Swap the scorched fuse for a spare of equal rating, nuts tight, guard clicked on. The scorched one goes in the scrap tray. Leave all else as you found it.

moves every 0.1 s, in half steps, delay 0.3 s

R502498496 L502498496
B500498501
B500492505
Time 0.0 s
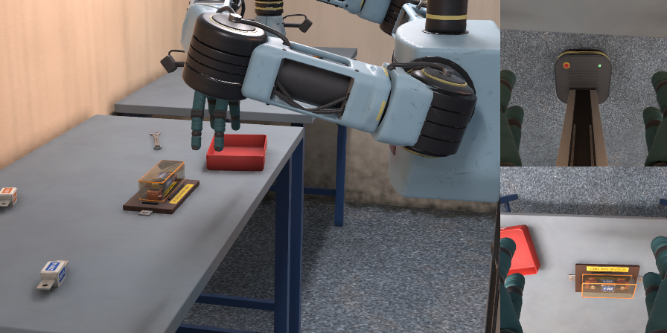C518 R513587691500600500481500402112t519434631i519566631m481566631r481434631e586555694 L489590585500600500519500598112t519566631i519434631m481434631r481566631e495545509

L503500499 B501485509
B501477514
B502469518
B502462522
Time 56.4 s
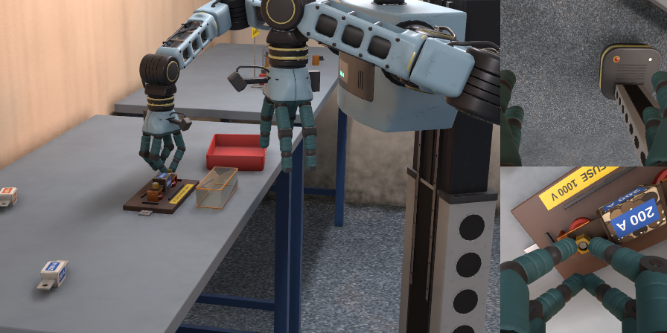C518 R454640698500600500433500426008t518487630i519512630m481506629r481494629e495557757 L517590558500600500476500597112t519566631i519434631m481434631r481566631e586560537

R508498506500544500500t500498500i500502500m500502500r500498500
R513500509500582500500t500497500i500502500m500502500r500497500
R520500510500618500500e508494511
R524500510500640500500t500501500r500499500
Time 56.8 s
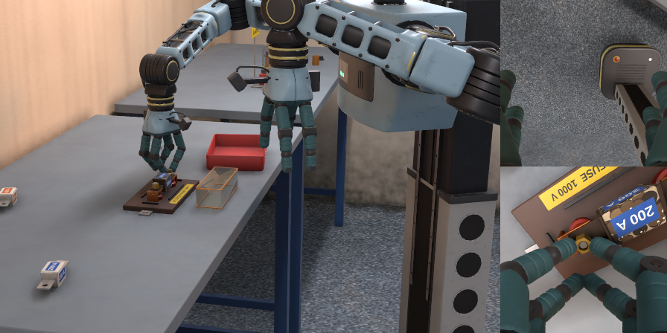C518 R454640698500600500431500428011t518487630i519513631m481507630r481494629e495557757 L517590558500600500476500597112t519566631i519434631m481434631r481566631e586560537

R527498505500652500500
R527498500500658500500
R525500495500660500500e503496504
R523500489500660500500e500494500
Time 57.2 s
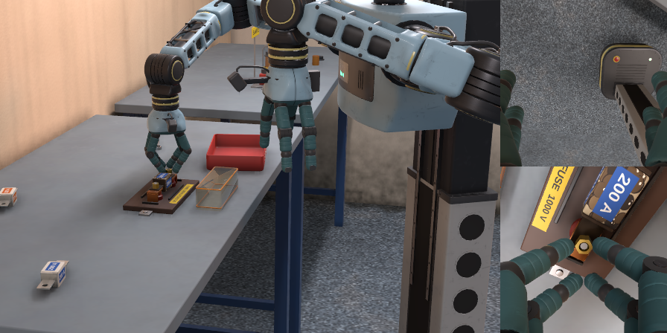C518 R456640700500600500401500483014t518485630i519515631m481508629r481491629e496557759 L517590558500600500476500597112t519566631i519434631m481434631r481566631e586560537

R519500485500660500500e494494490
R518500482500652500500e494496490
R512498486500610500500
R506498492500564500500t500502499
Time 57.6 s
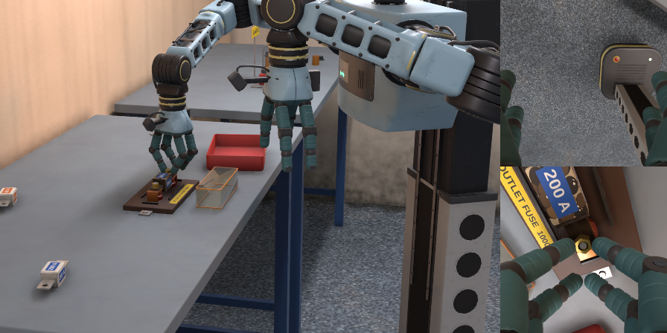C518 R460640699500600500425500566013t518486630i519515631m481508629r481491629e497557760 L517590558500600500476500597112t519566631i519434631m481434631r481566631e586560537

hold
hold
hold
Rt501502500
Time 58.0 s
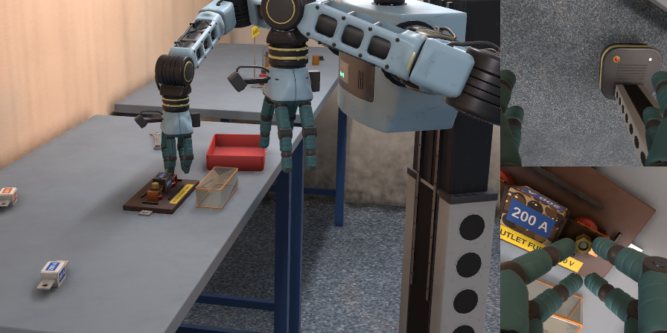C518 R462640696500600500473500596013t518486630i519515631m481508629r481491629e496556759 L517590558500600500476500597112t519566631i519434631m481434631r481566631e586560537

hold
Rt501497501i500496500m500502501r500499501
R501500503500498500500m500502502r500499502
R501500503500494500500t500497501
R501500503500488500500t500502500i500498499m500498499r500502499
R500500504500466500500t500507498i500492497m500491496r500508496
R497500510500438500500t500510496i500487494m500486493r500514493
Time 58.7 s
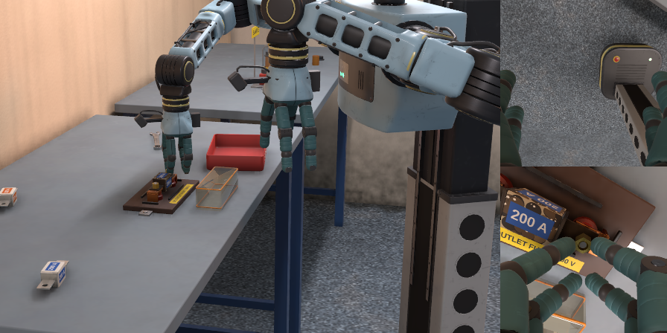C518 R462640696500600500475500597012t519485630i519513631m481509630r481490630e496556759 L517590558500600500476500597112t519566631i519434631m481434631r481566631e586560537

R493498514500406500500t500506498i500491496m500492497r500507497
R487498516500376500500t500504499i500493497m500496498r500504498e503498504
R483498516500356500500t500505498i500491496m500494497r500505497e500498500
R480498512500346500500t500506497i500490495m500492496r500507496e497500496
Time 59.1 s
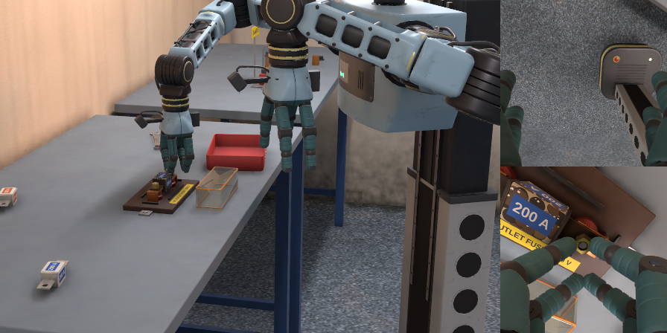C518 R462640697500600500460500592009t519487630i519512631m481506629r481494629e496557759 L517590558500600500476500597112t519566631i519434631m481434631r481566631e586560537

R479498507500342500500t500508497i500488495m500491496r500509496e495502493
R477498502500340500500i500487494m500490495r500510495e492502489
R477498497497340501500e492502489
R479498492497340501500t500509497i500486494m500489495r500511495e488502483
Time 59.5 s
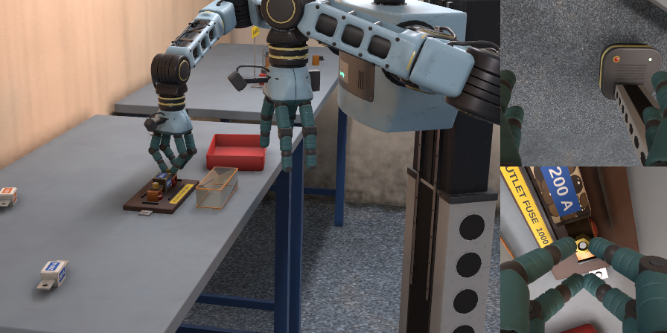C518 R459640699500600500409500541009t519487630i519512630m481506629r481494629e497557760 L517590558500600500476500597112t519566631i519434631m481434631r481566631e586560537

R484498492499366502500
R490498493500412500500
hold
Rt499507497i500488495m500492496r500508496
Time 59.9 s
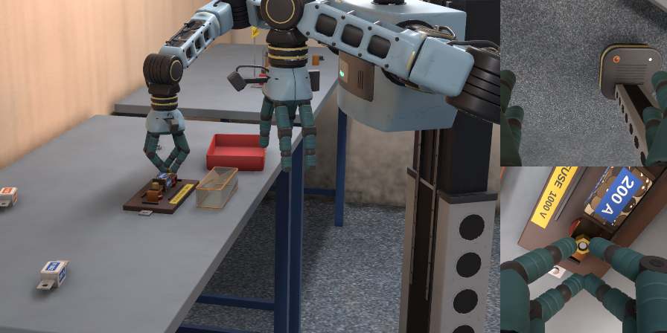C518 R455640699500600500411500455008t519487630i519512630m481506629r481494629e496557758 L517590558500600500476500597112t519566631i519434631m481434631r481566631e586560537

Rt499504499i500493498m500496499r500504499
Rt500502499i500495498m500498499r500502499
hold
Rt500502499i500495498m500498499r500502499
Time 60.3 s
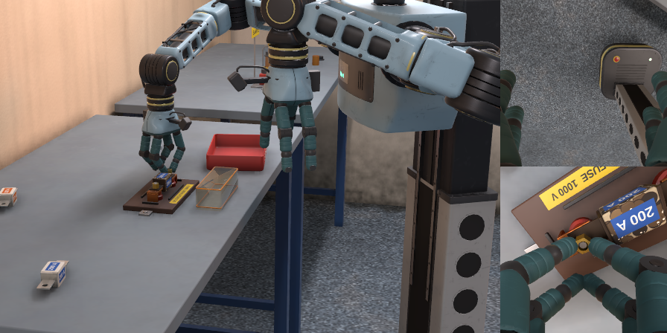C518 R454640698501600500434500425008t519488630i519512630m481505629r481494629e495557757 L517590558500600500476500597112t519566631i519434631m481434631r481566631e586560537

R504500502499502502500t500501500i500498500m500499500r500501500
R505498503499510502500t500499500i500501500m500501500r500499500
R508498506500544500500t500497500i500503500m500503500r500497500
R513500509500582500500i500503500
R520500510500620500500t500499500e506500510
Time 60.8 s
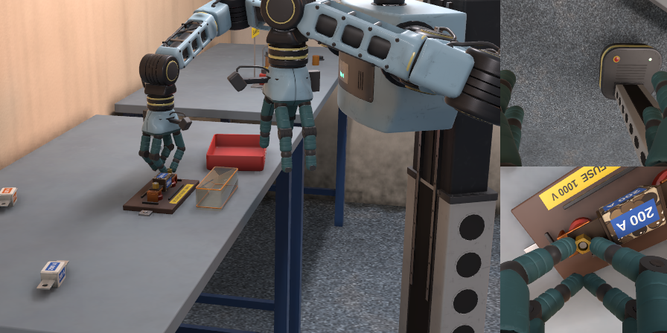C518 R454640698500600500433500425010t519486630i519513631m481507630r481493630e495557757 L517590558500600500476500597112t519566631i519434631m481434631r481566631e586560537

R522500509500642500500m500505500r500496500e508494511
R526498506500652500500m500506501r500495501e508494511
R527498500500658500500m500506501r500495501e505496507
R527500496500658500500t500499501r500496501e503498504
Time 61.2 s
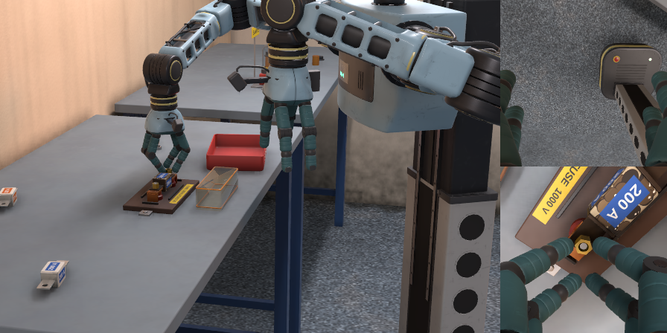C518 R456640699500600500407500463016t519484630i519516631m481509630r481490629e496557758 L517590558500600500476500597112t519566631i519434631m481434631r481566631e586560537

R525500490500660500500r500497501e500498500
R521500486500660500500e497498496
R518498482500652500500m500501501e495498493
R512498486500610500500e494498490
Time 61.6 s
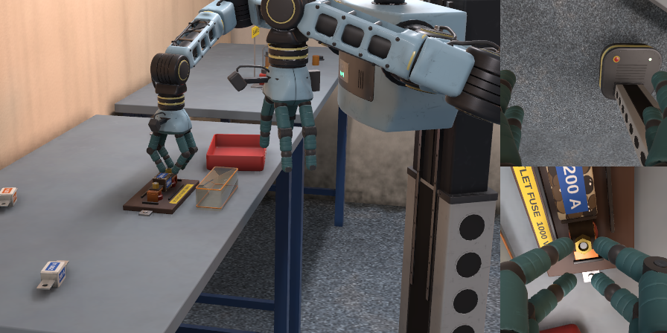C518 R459640699500600500412500547016t519484631i519516631m481515630r481485630e497557760 L517590558500600500476500597112t519566631i519434631m481434631r481566631e586560537

R506500492500564500500
hold
Rt500499500
hold
